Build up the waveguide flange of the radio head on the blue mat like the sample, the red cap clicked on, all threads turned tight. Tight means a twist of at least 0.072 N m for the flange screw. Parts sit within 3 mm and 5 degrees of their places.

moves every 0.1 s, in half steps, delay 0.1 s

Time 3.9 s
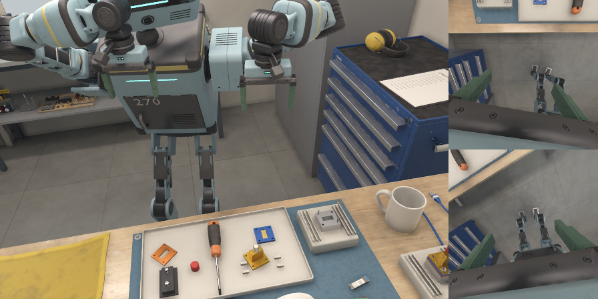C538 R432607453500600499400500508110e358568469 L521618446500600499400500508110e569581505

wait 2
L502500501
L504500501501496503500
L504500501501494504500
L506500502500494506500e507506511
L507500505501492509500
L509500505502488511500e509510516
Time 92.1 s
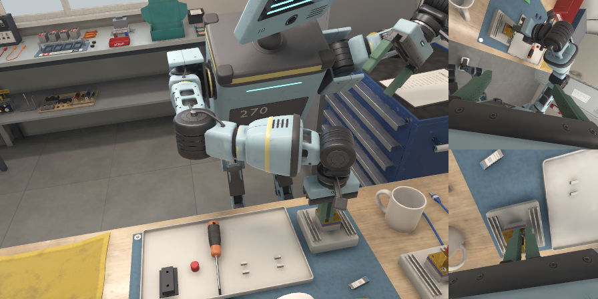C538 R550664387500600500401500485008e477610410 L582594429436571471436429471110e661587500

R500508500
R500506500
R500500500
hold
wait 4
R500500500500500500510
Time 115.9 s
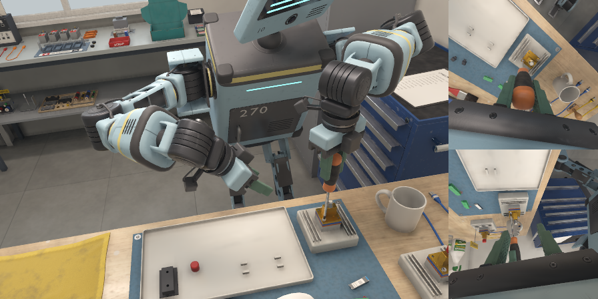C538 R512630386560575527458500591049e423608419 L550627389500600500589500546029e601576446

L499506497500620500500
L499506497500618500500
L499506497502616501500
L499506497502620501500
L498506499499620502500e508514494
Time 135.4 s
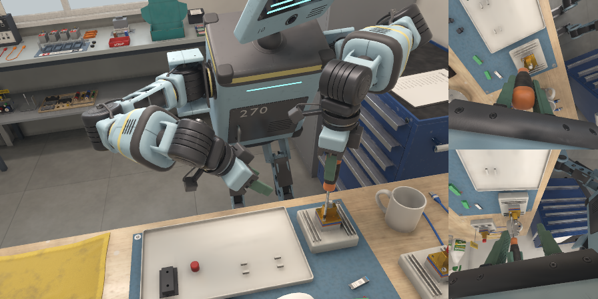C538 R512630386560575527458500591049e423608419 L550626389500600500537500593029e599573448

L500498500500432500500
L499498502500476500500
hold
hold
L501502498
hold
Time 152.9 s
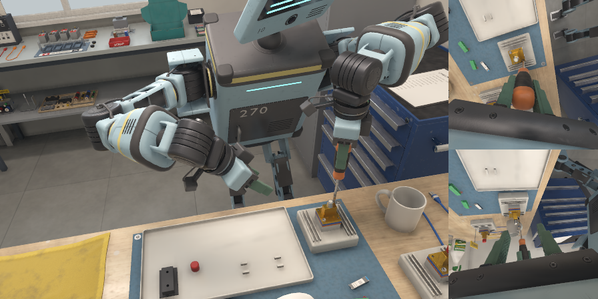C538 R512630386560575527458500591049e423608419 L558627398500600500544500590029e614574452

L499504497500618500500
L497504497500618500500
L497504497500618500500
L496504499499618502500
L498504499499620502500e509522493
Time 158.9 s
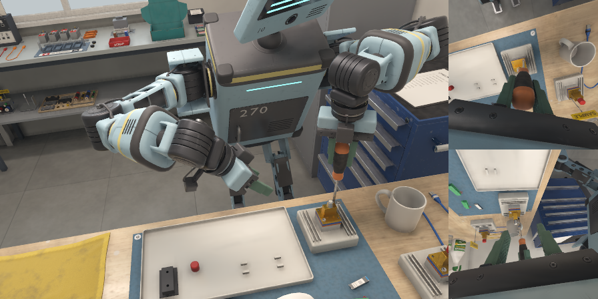C538 R512630386560575527458500591049e423608419 L558627398501600500591499458029e615580448

L497504501501618503500
L497504501501618503500
L497504503501618503500e509524493
L497504503501618503500
L499504502503620503500
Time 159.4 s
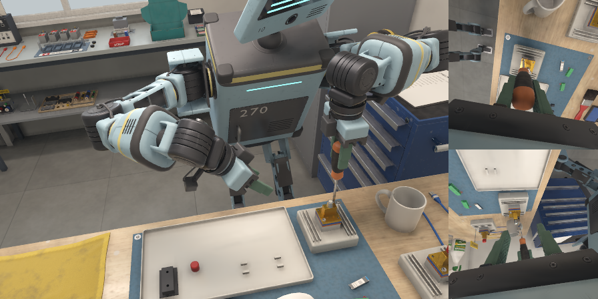C538 R512630386560575527458500591049e423608419 L557627399502600500504499400029e616586446

L499504502503618503500e506522494
L499504502503618503500
L499504502503618503500
L499504502503618503500e506518496
L499504502503620503500
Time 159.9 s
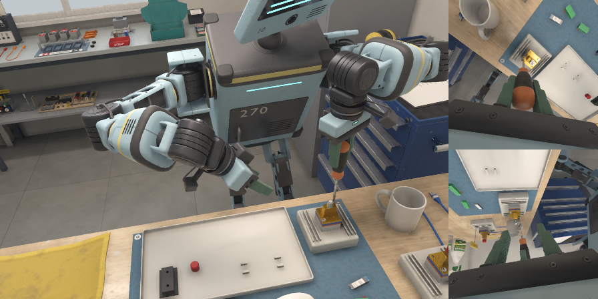C538 R512630386560575527458500591049e423608419 L558627399501600500413501450029e617591444

L500504500503618503500
L500500500501580503500e503506499
L497492501501522503500
L497488501501462503500e500472511
L496492501499414502500e498466512
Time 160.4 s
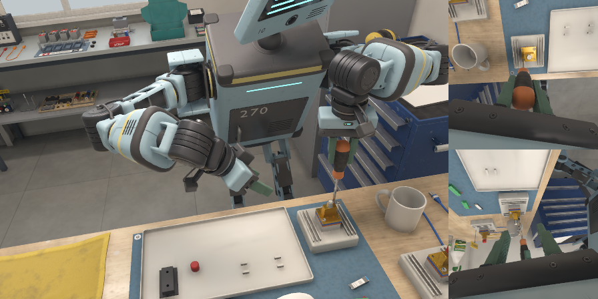C538 R512630386560575527458500591049e423608419 L558627399500600500400500509029e617593443

L498498499498392499500e499474510
L498502499500388500500
L498498499499386502500
L499500497498384499500e497478509
L501498498498386499500
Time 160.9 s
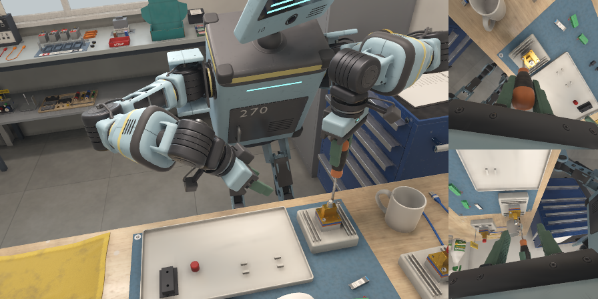C538 R512630386560575527458500591049e423608419 L557626399500600500439500421029e617586446

L499498497500384500500
L501500498500384500500
L499500496498384499500e494476511
L501500498498388499500
L501498498498392499500
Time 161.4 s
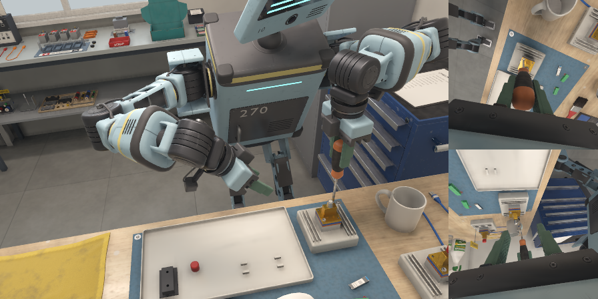C538 R512630386560575527458500591049e423608419 L557626398500600500542500409029e615581448

L503500499500392500500
L501498498500390500500
L503500499498386499500
L503500499498384499500
L504500499500384500500
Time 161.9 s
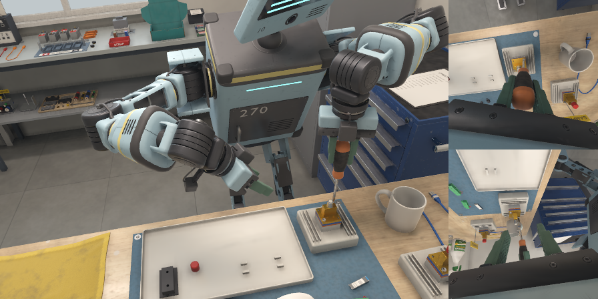C538 R512630386560575527458500591049e423608419 L557626398500600500600500490029e613576451

L504498501500386500500
L504498501498384499500e487468519
L502500501498386499500
L501500503500386500500
L501500503500384500500
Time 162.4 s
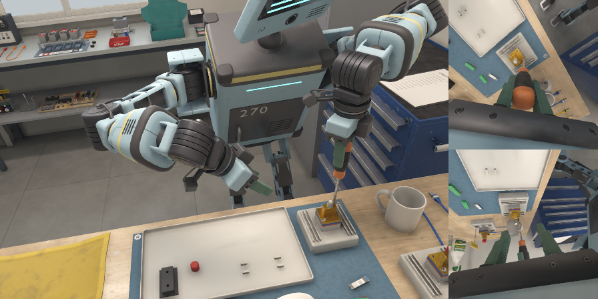C538 R512630386560575527458500591049e423608419 L558626398500600500556500583029e611569454

L502498501498410499500
L502498501500456500500
hold
hold
hold
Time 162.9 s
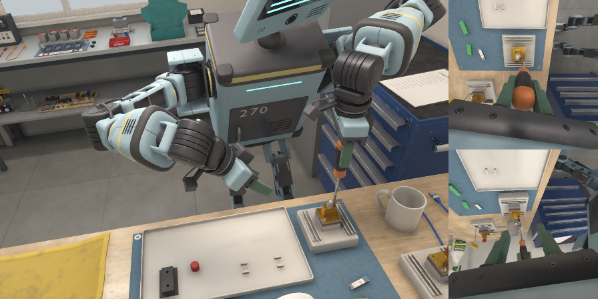C538 R512630386560575527458500591049e423608419 L558626399500600500507500600029e608565457

L500508500
L498514499500508500500e508514490
L498512499500550500500e526542475
L499506497500594500500e529550472
L499506496502614501500
L497506497502618501500
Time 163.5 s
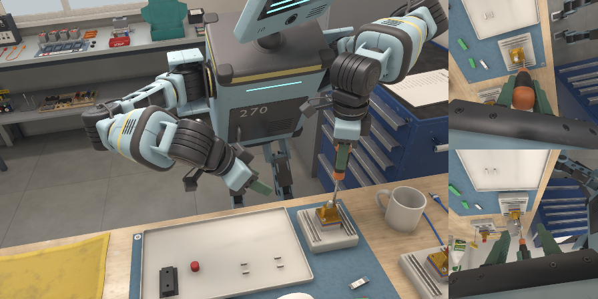C538 R512630386560575527458500591049e423608419 L558627398501600500541500591029e612571453

L497506497499618502500
L496506499501618503500
L496506499501620503500e510526489
L496506499501618503500
L496506501501614503500e505514493
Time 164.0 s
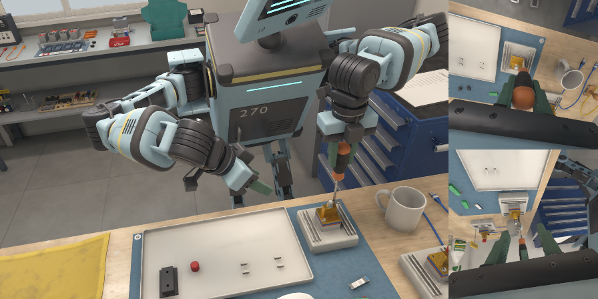C538 R512630386560575527458500591049e423608419 L558627398501600500600499506029e614579449

L496506501501610503500
L496506501501612503500
L496506501501616504500
L497506503501620504500e511522493
L497506503501620504500
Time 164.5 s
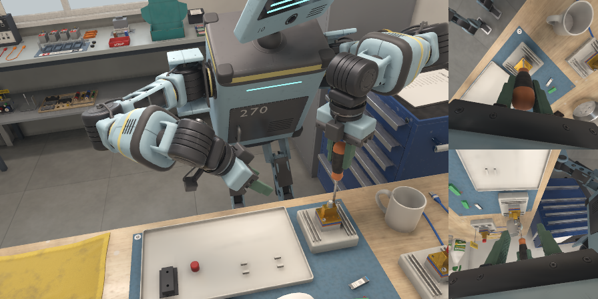C538 R512630386560575527458500591049e423608419 L557627398501600500555499416029e615584447

L497506503501618503500
L497506501503620503500
L499506502503618503500e506520494
L499506502503620503500
L499506502503618503500
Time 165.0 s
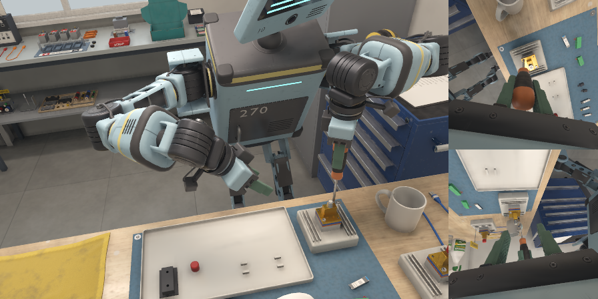C538 R512630386560575527458500591049e423608419 L557627399501600500449501414029e616589445

L499506502503618503500
L500506500503618503500
L500504500503616503500e507516498
L500498500501574503500
L497490501501516503500e501508498
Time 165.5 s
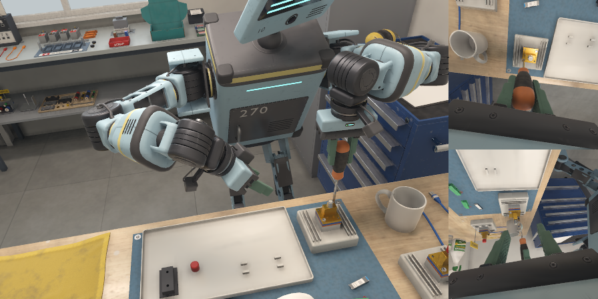C538 R512630386560575527458500591049e423608419 L558628399501600500400501505029e617593443

L496488501501458503500
L496496501499412502500
L498500499498390499500
L498500499498384499500
L498498499500384500500e499478508
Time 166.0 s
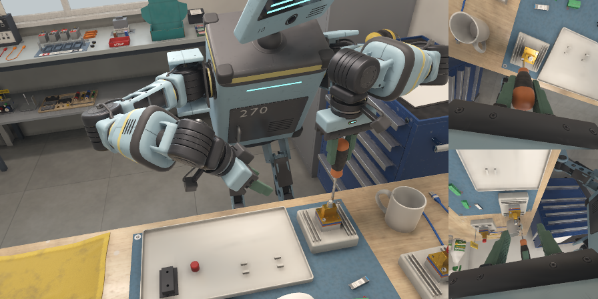C538 R512630386560575527458500591049e423608419 L557626399500600500408500461029e617593443

L498498499500386500500
L499498497498384499500
L499500496498386499500
L499500496497386501500
L499500497499384502500e499480508
